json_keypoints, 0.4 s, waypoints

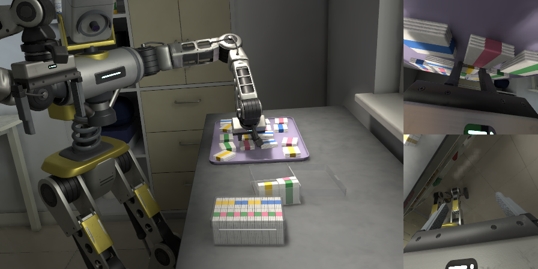R 316 -342 308, 0 0 -100, 0 -100 0, 110. L 335 387 21, -43 57 -70, -80 -60 0, 38. Base. Camera 1012 -796 518, -56 76 -33, 82 57 -8
{"right": {"points": [316.2, -342.1, 428.4, 316.2, -277.3, 308.3, 316.1, -407.3, 308.5]}, "left": {"points": [386.0, 319.3, 105.7, 311.8, 370.1, 21.2, 358.2, 404.8, 21.2]}, "base": [0.0, 0.0, 0.000]}

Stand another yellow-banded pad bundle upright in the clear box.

{"right": {"points": [316.3, -341.3, 428.4, 316.3, -276.5, 308.3, 316.2, -406.5, 308.5]}, "left": {"points": [385.9, 320.0, 120.4, 312.5, 370.6, 35.3, 357.6, 404.3, 35.1]}, "base": [-0.5, -0.1, 0.000]}
